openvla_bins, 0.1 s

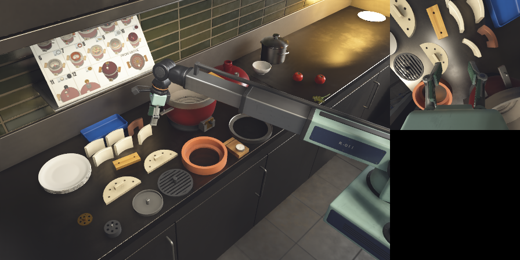R -176 -51 1375, -27 77 57, -24 -63 74, 58. Base. Camera 1028, 0 -76 -65

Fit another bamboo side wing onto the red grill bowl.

117 144 129 127 119 122 154 128 128 128
